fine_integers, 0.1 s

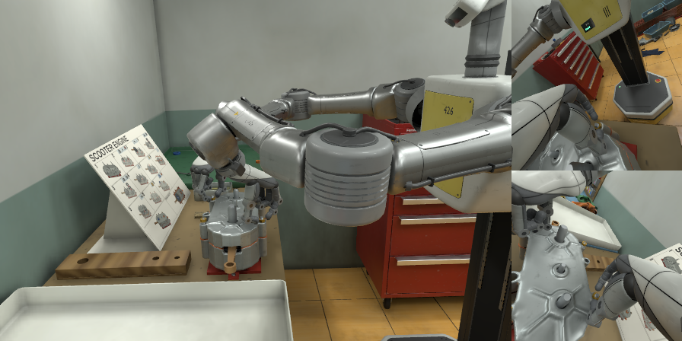R 682 -72 892, -1 0 -100, 62 79 0, 9, tips 17 32 122, 19 69 124, 7 47 80, -11 43 71. L 551 73 891, 0 0 -100, 80 61 0, 9, tips 17 -33 122, 18 -69 123, 7 -47 80, -11 -43 71. Base. Camera 546 822 1243, 2 -96 -30, -100 -1 -4
68212,-7214,89205,-10251,-29628,-3,913,1671,3240,12190,1866,6880,12415,709,4665,8011,-1089,4334,7114,55113,7315,89119,13955,28137,15,914,1671,-3265,12237,1797,-6910,12350,703,-4690,7983,-1057,-4333,7086,0,0,0

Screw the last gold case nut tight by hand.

68158,-7255,89996,-10117,-29662,1,916,1662,3234,12182,1862,6866,12417,709,4674,7977,-1089,4348,7101,55238,7299,90225,13954,28138,10,855,1691,-3286,12231,1779,-6868,12335,699,-4654,7956,-1059,-4391,7057,-3,-4,-5
